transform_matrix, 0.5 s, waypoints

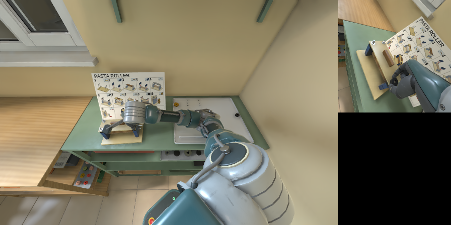R 482 -102 123, -1 -1 -100, 100 -1 -1, 9, tips 16 32 123, 17 66 125, 6 45 63, -10 43 56, -22 42 50. Base. Head -39 50. Camera 113 -51 619, 50 -40 -77, -63 -78 0
matrix: 0.008 1.000 -0.008 0.482 1.000 -0.008 -0.008 -0.102 -0.008 -0.008 -1.000 0.123; gripper: 0.009; thumb: 0.016 0.032 0.123; index: 0.017 0.066 0.125; middle: 0.006 0.045 0.063; ring: -0.010 0.043 0.056; little: -0.022 0.042 0.050
base: 0.000 0.000 0.000
head: -0.680 0.874

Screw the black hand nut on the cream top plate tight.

matrix: 0.011 1.000 -0.010 0.482 1.000 -0.011 -0.011 -0.103 -0.011 -0.010 -1.000 0.123; gripper: 0.021; thumb: 0.015 0.023 0.124; index: 0.015 0.072 0.125; middle: 0.006 0.045 0.071; ring: -0.010 0.040 0.061; little: -0.021 0.039 0.057
